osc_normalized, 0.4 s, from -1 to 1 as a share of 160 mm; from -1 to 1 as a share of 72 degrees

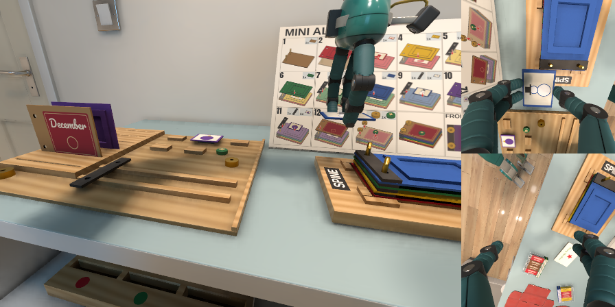R 422 -194 1030, 0 0 -100, 76 65 0, 113, tips 0 -66 145, 12 64 147, -12 65 147. L 550 56 966, 1 -1 -100, -96 -27 -1, 46, tips 0 32 146, 12 -31 146, -12 -31 146. Base. Head 30 21. Camera 185 46 1019, 81 47 -36, 50 -87 0

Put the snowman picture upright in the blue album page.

[0.000, 0.000, 0.000, 0.000, 0.000, 0.000, -0.80, 0.000, 0.000, 0.000, 0.000, 0.000, 0.000, 0.000, 0.000, 0.000, -0.121, -0.487, -0.032, 0.000, 0.000, 0.000, 0.51, 0.000, 0.000, 0.000, 0.000, 0.000, 0.000, 0.000, 0.000, 0.000, 0.000, 0.000, 0.000, 0.000, 0.000]
